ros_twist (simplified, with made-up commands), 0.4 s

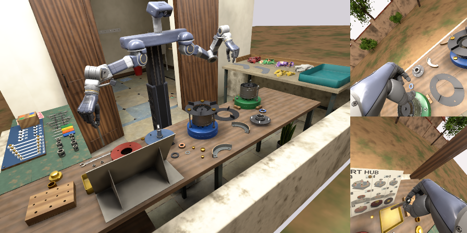R 553 -652 360, 0 0 -100, 73 -69 0, 0, tips 16 36 124, 16 57 125, 7 45 63, -10 43 56, -22 42 50. L 369 411 422, 0 0 -100, -100 9 0, 16, tips 15 -25 124, 15 -68 126, 6 -44 75, -10 -40 66, -22 -39 60. Base. Camera 1429 -731 782, -77 44 -47, 54 84 -9

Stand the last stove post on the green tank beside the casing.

right_twist: {linear: {x: 0.000, y: -0.004, z: -0.003}, angular: {x: 0.00, y: 0.00, z: 0.00}}
right_gripper: {position: 0.000}
right_thumb: {thumb_x: 0.000, thumb_y: 0.000, thumb_z: 0.000}
right_index: {index_x: 0.000, index_y: 0.000, index_z: 0.000}
right_middle: {middle_x: 0.000, middle_y: 0.000, middle_z: 0.000}
right_ring: {ring_x: 0.000, ring_y: 0.000, ring_z: 0.000}
right_little: {little_x: 0.000, little_y: 0.000, little_z: 0.000}
left_twist: {linear: {x: 0.000, y: -0.005, z: 0.001}, angular: {x: 0.00, y: 0.00, z: 0.00}}
left_gripper: {position: 0.016}
left_thumb: {thumb_x: 0.000, thumb_y: 0.000, thumb_z: 0.000}
left_index: {index_x: 0.000, index_y: 0.000, index_z: 0.000}
left_middle: {middle_x: 0.000, middle_y: 0.000, middle_z: 0.000}
left_ring: {ring_x: 0.000, ring_y: 0.000, ring_z: 0.000}
left_little: {little_x: 0.000, little_y: 0.000, little_z: 0.000}
cmd_vel: {linear: {x: 0.083, y: 0.271}, angular: {z: -0.001}}
